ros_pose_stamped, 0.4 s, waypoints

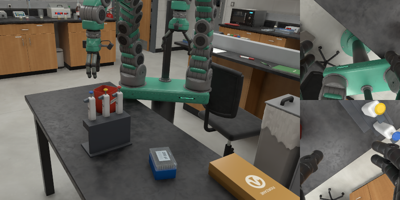R 585 -321 336, 1 0 -100, 100 1 1, 73, tips 0 -50 146, 12 40 147, -12 40 147. L 435 34 422, 0 0 -100, -24 -97 0, 109, tips 0 63 146, 12 -63 147, -12 -63 147. Camera 1640 -32 678, -92 -4 -40, -6 100 5
right_pose: {position: {x: 0.5847, y: -0.3205, z: 0.3364}, orientation: {x: 0.705, y: 0.710, z: 0.004, w: 0.005}}
right_gripper: {position: 0.0735}
right_thumb: {thumb_x: 0.0000, thumb_y: -0.0502, thumb_z: 0.1459}
right_index: {index_x: 0.0115, index_y: 0.0404, index_z: 0.1468}
right_middle: {middle_x: -0.0115, middle_y: 0.0404, middle_z: 0.1468}
left_pose: {position: {x: 0.4349, y: 0.0337, z: 0.4221}, orientation: {x: -0.993, y: 0.120, z: 0.000, w: 0.000}}
left_gripper: {position: 0.1089}
left_thumb: {thumb_x: 0.0000, thumb_y: 0.0631, thumb_z: 0.1457}
left_index: {index_x: 0.0115, index_y: -0.0629, index_z: 0.1468}
left_middle: {middle_x: -0.0115, middle_y: -0.0629, middle_z: 0.1468}

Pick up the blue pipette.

right_pose: {position: {x: 0.6093, y: -0.3141, z: 0.3314}, orientation: {x: 0.905, y: 0.426, z: 0.015, w: 0.009}}
right_gripper: {position: 0.0524}
right_thumb: {thumb_x: 0.0000, thumb_y: -0.0356, thumb_z: 0.1459}
right_index: {index_x: 0.0115, index_y: 0.0328, index_z: 0.1468}
right_middle: {middle_x: -0.0115, middle_y: 0.0328, middle_z: 0.1468}
left_pose: {position: {x: 0.4350, y: 0.0337, z: 0.4221}, orientation: {x: -0.993, y: 0.120, z: 0.000, w: 0.000}}
left_gripper: {position: 0.0994}
left_thumb: {thumb_x: 0.0000, thumb_y: 0.0588, thumb_z: 0.1457}
left_index: {index_x: 0.0115, index_y: -0.0569, index_z: 0.1468}
left_middle: {middle_x: -0.0115, middle_y: -0.0569, middle_z: 0.1468}
